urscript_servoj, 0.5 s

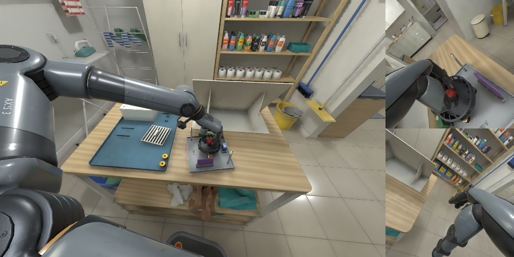R joints 7 81 52 103 -94 111 -172, 379 -419 372, 1 0 -100, 100 0 1, 96, tips 17 -13 122, 29 106 123, 6 107 125, -18 107 121. L joints 97 70 -97 124 111 -35 -19, 481 37 87, 0 0 -100, -15 99 0, 17, tips 17 -29 123, 25 -60 124, 6 -64 124, -13 -42 57. Torso joints 595. Base. Head 15 45. Camera 128 20 512, 68 18 -71, 25 -97 0
servoj([0.1137, 1.4131, 0.9052, 1.8059, -1.6421, 1.9457, -3.0055]) # right
rq_move(0) # right
set_thumb([0.017, -0.013, 0.122]) # right
set_index([0.029, 0.106, 0.123]) # right
set_middle([0.006, 0.107, 0.125]) # right
set_ring([-0.018, 0.107, 0.121]) # right
servoj([1.7001, 1.2131, -1.6928, 2.1631, 1.9345, -0.6023, -0.3368]) # left
rq_move(210) # left
set_thumb([0.017, -0.029, 0.123]) # left
set_index([0.025, -0.060, 0.124]) # left
set_middle([0.006, -0.064, 0.124]) # left
set_ring([-0.013, -0.042, 0.057]) # left
set_torso([0.595])
set_base([0.000, 0.000, 0.0000])
set_head([0.2542, 0.7896])

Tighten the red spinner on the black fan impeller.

servoj([0.1141, 1.4143, 0.9035, 1.8044, -1.6418, 1.9450, -3.0059]) # right
set_index([0.029, 0.106, 0.124]) # right
servoj([1.5919, 1.1659, -1.5380, 2.0459, 2.1365, -0.7809, -0.7059]) # left
rq_move(192) # left
set_thumb([0.017, -0.025, 0.124]) # left
set_index([0.025, -0.065, 0.124]) # left
set_middle([0.006, -0.068, 0.124]) # left
set_ring([-0.014, -0.041, 0.058]) # left
set_base([0.000, 0.000, -0.0002])
